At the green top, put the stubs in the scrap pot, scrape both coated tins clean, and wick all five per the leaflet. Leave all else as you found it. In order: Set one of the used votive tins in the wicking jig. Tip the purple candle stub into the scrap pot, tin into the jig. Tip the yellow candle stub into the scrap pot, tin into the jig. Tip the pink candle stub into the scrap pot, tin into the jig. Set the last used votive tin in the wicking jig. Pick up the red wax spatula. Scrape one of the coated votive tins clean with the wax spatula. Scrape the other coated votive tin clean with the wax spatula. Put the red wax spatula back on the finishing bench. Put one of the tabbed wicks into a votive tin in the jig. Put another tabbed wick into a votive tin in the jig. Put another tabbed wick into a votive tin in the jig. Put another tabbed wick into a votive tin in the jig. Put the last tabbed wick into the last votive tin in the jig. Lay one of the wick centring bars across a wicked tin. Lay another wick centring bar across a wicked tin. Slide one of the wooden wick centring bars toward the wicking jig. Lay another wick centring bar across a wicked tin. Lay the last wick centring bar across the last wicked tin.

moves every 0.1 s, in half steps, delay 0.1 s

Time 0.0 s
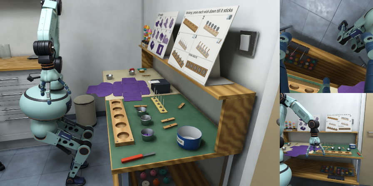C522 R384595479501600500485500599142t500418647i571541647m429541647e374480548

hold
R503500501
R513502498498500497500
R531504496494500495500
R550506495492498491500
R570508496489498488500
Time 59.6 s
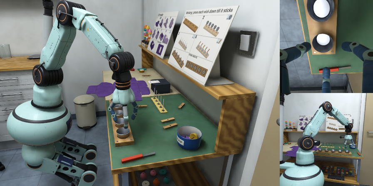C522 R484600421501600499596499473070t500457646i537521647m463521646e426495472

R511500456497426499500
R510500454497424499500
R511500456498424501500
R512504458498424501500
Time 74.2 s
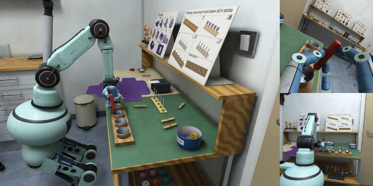C522 R465597465521497402402501479028t500489647i522518648m475513648e444513521

R535500481
R543500495
R543500509
R535500522
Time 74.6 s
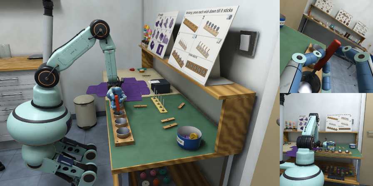C522 R473597463521497402402501479028t500489647i522517648m476514648e445513517

R526500531
R513500537
R500500539
R485500535
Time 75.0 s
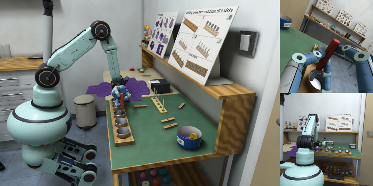C522 R477597470521497402402500479028t500489647i523515648m477516648e446515520

R472500526
R462500516
R456500503
R460500488
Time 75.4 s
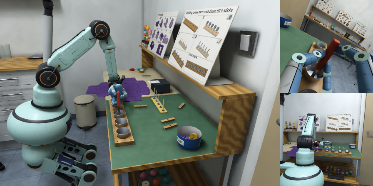C522 R471597474522497402402500478028t500489647i523515648m477515648e444514525

R467500477
R477500467
R488500465
R496500476
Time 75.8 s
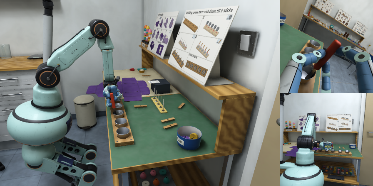C522 R465597469522497402402501478028t500489647i521518648m475513648e443513523

hold
hold
hold
R510500483
R523500470
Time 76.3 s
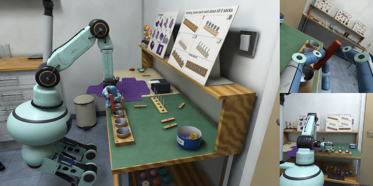C522 R465597467521497402402501479028t500489647i521518648m475512648e443513522

R535500474
R544500490
R544500508
R541500521
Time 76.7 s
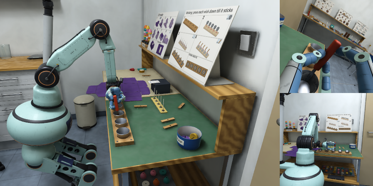C522 R472597462521497402402501479028t500489647i522517648m476513648e445513517

R528500534
R514500541
R494500541
R479500536
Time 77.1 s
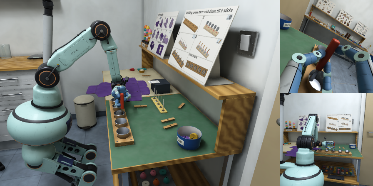C522 R478597469521497402402500479028t500489647i523515648m477516648e446515520

R465500524
R456500510
R457500493
R461500478
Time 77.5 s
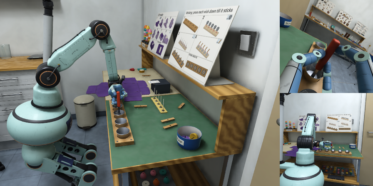C522 R471597474522497402402500478028t500489647i523515648m477515648e443514525

R472500466
R485500460
R505500458
R520500462
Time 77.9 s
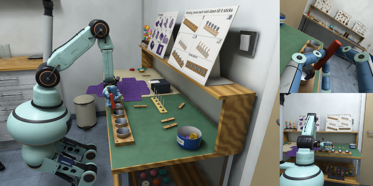C522 R465597468522497402402501478028t500489647i521518648m475513648e443513522

R535500476
R544500490
R546500507
R542500522
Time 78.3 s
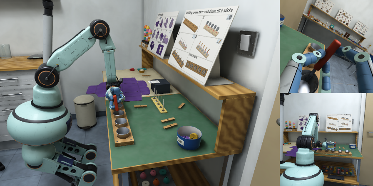C522 R471597462521497402402501479028t500489647i521517648m476513648e445513517

R528500534
R514500541
R495500542
R480500538
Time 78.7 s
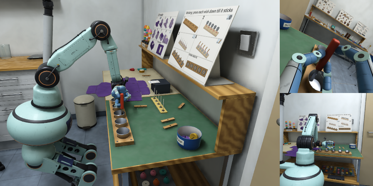C522 R478597469521497402402500479028t500489647i523515648m477516648e446515520

R465500524
R455500509
R455500494
R459500479
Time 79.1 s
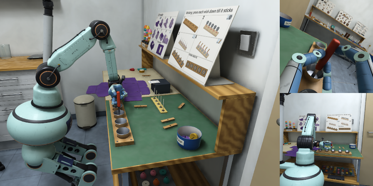C522 R471597474522497402402500478028t500489647i523515648m477515648e443514525

R472500466
R486500459
R505500458
R520500462
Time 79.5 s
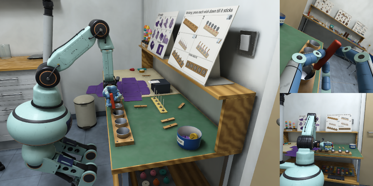C522 R465597468522497402402501478028t500489647i521518648m476513648e443513522

R536500475
R544500490
R543500507
R540500523
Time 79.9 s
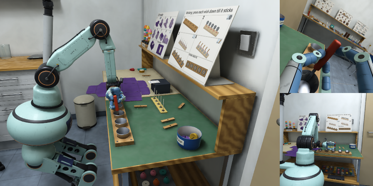C522 R472597462521497402402501479027t500489647i521517648m476513648e446513517

R528500534
R514500541
R494500541
R480500538
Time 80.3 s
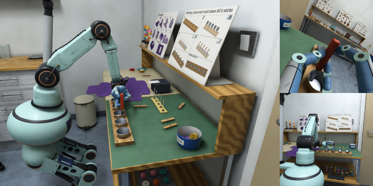C522 R478597469521497402402500479027t500489647i523515648m477516648e446515520

R465500524
R456500510
R457500493
R461500478
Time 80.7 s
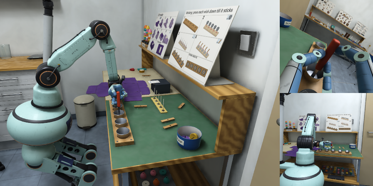C522 R471597474522497402402500478027t500489647i522515648m477515648e443514525

R472500466
R485500460
R505500458
R521500464
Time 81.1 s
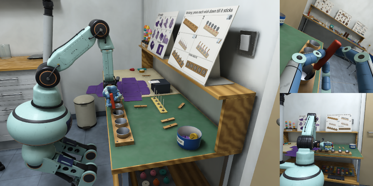C522 R465597468522497402402501478028t500489647i521517648m476513648e444513522

R535500476
R544500490
R545500506
R541500521
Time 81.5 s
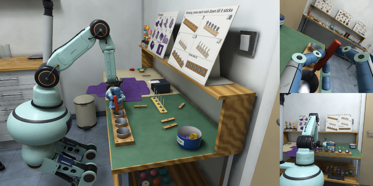C522 R472597462521497402402501479027t500489647i521517648m476513648e446513517

R528500534
R514500541
R495500542
R479500536
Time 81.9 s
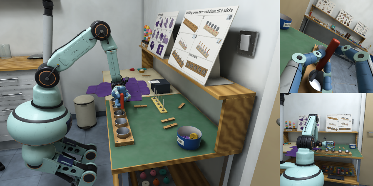C522 R478597469521497402402500479027t500489647i523515648m478516648e446515520

R465500524
R461498510
R473498504
R490500500
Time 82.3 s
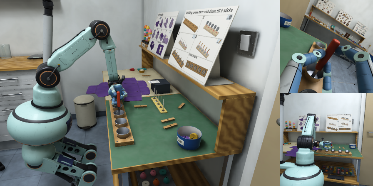C522 R471597474522497402402500478027t500489647i522515648m477515648e443514525

hold
hold
R482500491
R465500478
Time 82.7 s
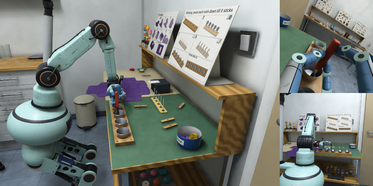C522 R470597474521497402402501479027t500489647i522515648m477515648e443514525

R471500464
R490500456
R511500456
R526500463
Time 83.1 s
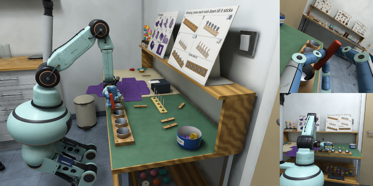C522 R465597467522497402402501478027t500489647i521517648m476513648e444513522

R540500480
R549500498
R546500517
R536500531
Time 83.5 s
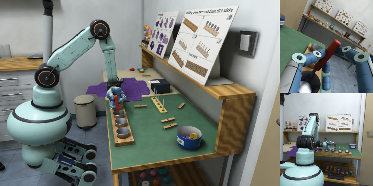C522 R473597463521497402402501479027t500489647i521517648m476514648e446514517

R518500541
R502500545
R481500540
R464500529
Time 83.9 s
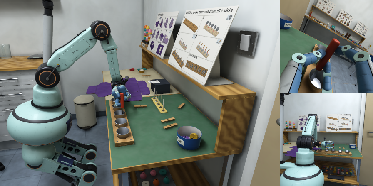C522 R477597471521497402402500479027t500489647i523515648m478516648e445515522

R455500512
R452500494
R459500475
R471500464
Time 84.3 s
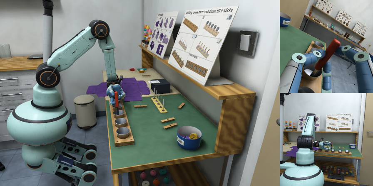C522 R468597474522497402402500478027t500489647i522516648m477514648e443514525

R491500458
R511500456
R528500464
R540500477
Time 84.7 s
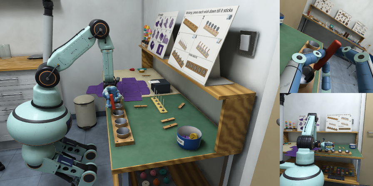C522 R466597465521497402402501479027t500489647i520517648m476513648e444513520

R547500497
R545500516
R534500532
R521500541
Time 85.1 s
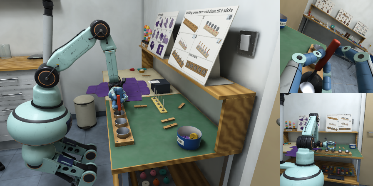C522 R475597464521497402402500479027t500489647i522516648m477515648e446514518

R501500543
R482500541
R464500529
R455500512
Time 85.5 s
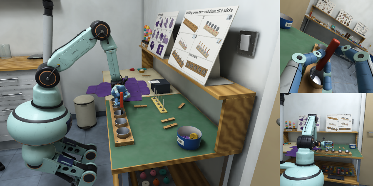C522 R476597473521497402402500479027t500489647i522515648m478516648e445515523

R454500493
R457500476
R472500463
R488500455
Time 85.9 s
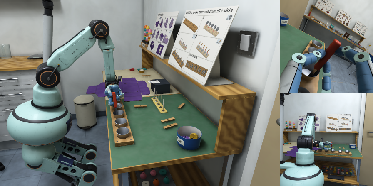C522 R466597472522497402402501478027t500489647i521517648m476513648e443513525

R509500457
R527500465
R541500479
R548500496
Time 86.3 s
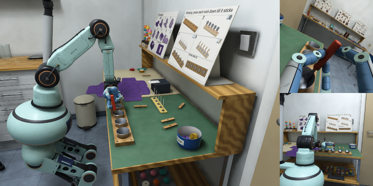C522 R468597463521497402402501479027t500489647i520517648m476513648e445513519

R545500516
R537500533
R519500542
R501500543
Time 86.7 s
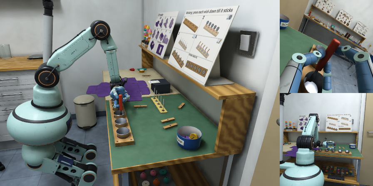C522 R477597466521497402402500479027t500489647i522515648m478515648e446514519

R481500540
R464500529
R455500512
R452500494
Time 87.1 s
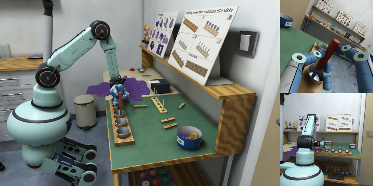C522 R473597474521497402402500479027t500489647i522515648m478516648e444515524

R459500475
R472500463
R490500456
R509500457
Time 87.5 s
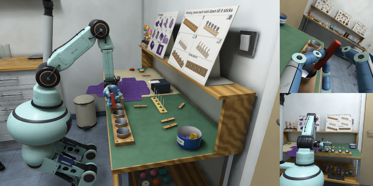C522 R465597470522497402402501478027t500489647i520517648m476513648e443513523

R527500465
R541500479
R547500497
R546500514
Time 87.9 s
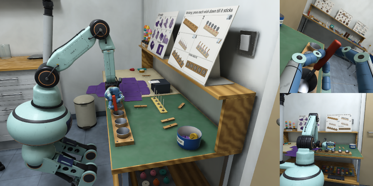C522 R470597462521497402402501479027t500489647i520517648m476513648e445513518

R536500531
R521500541
R499500544
R481500540
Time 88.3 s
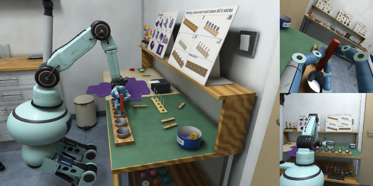C522 R478597468521497402402500479027t500489647i522515648m478516648e446515520

R467500515
R462498494
R476498490
R492500496
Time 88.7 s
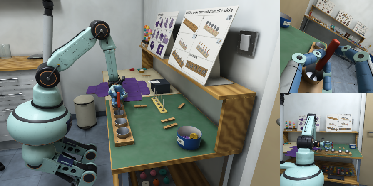C522 R472597472522497402402500478027t500489647i522515648m478515648e444514523

hold
hold
R500488500
R499474503
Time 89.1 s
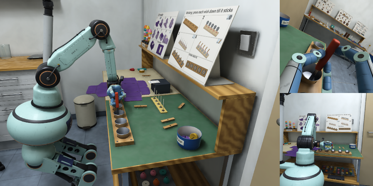C522 R471597472521497402402501479027t500489647i522515648m478515648e444514523

R496458512
R493450524
R486458551
R482474573
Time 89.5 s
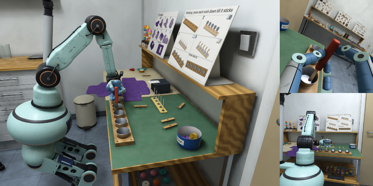C522 R470589474521497402402501479027t500489647i522515648m478515648e438507522

R484486569
R489494548
R495498525
hold
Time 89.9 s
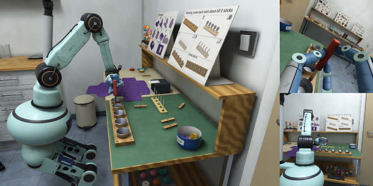C522 R467585488522497402402501478027t500489647i522515648m478515648e433505528

hold
hold
R501512502
R501526502
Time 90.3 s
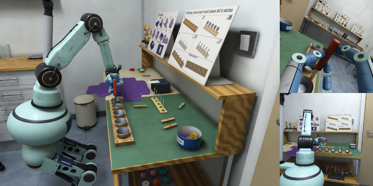C522 R466585489521497402402501479027t500489647i522515648m478515648e433505529

R502540503
R503548505
R502544503
R501532502500500500500
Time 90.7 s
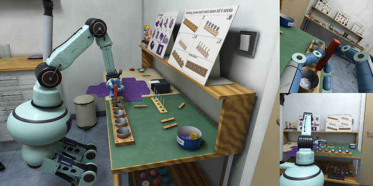C522 R467594490521497402402500479027t500489647i522515648m478515648e437512533

R500520500
R500510500
hold
hold
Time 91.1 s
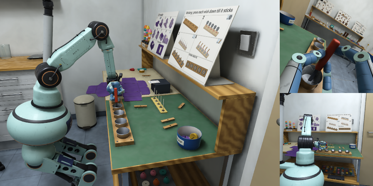C522 R467598490521497402402501479027t500489647i522515648m478515648e440516534

R500500500
hold
hold
R500502500
R500504500
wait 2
R496502501
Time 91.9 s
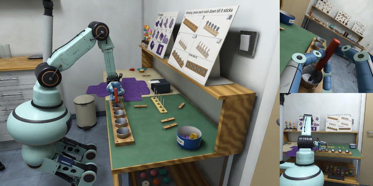C522 R467598490521496402402501479027t500489647i522515648m478515648e440516535

R490502500
R474502498
R467502498
R497502502
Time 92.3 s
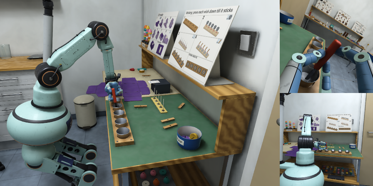C522 R463598490521496402402501479027t500489647i521517648m477513648e439516535

R532502507
R552502508
R548502506
R511502498
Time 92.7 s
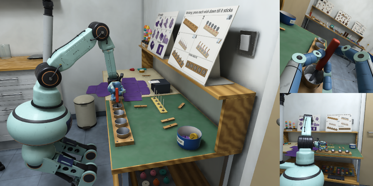C522 R470598491521496402402500479027t500489647i522515648m478516648e440517535

R470502489
R451500485
R457502486
R491502494
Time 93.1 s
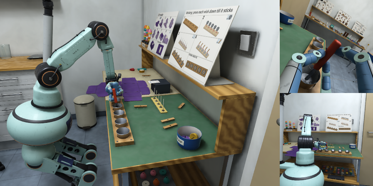C522 R464598489522496402402501478027t500489647i521517648m477513648e440516535

R531502503
R549502508
R545500513
R522496529
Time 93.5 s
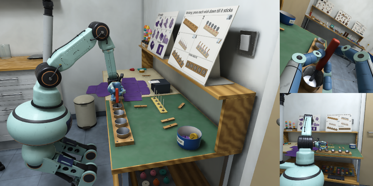C522 R470598489521497402402500479027t500489647i522515648m478516648e441517534

R495492542
R468494531
R455496512
R455498487
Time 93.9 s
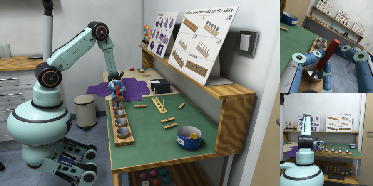C522 R467597496521497402402500479027t500489647i522515648m478515648e439516537

R462500470
R479500459
R496500455
R518500459
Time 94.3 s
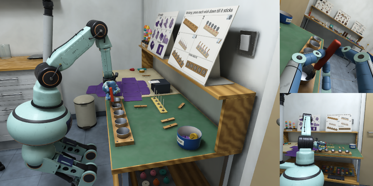C522 R461597489522496402402501478027t500489647i520517648m477513648e438514536

R535500469
R545500488
R548500506
R541500525
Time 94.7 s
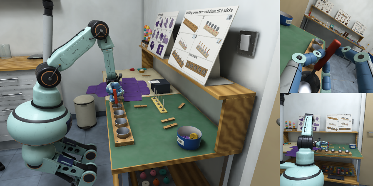C522 R468597484521497402402501479027t500489647i521516648m477514648e441514531

R529502538
R509500545
R490500546
R469500533
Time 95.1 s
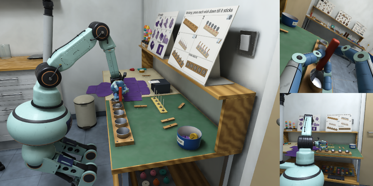C522 R473597492521497402402500479027t500489647i522514648m478516648e441517533

R458500519
R453500498
R455500480
R467500467
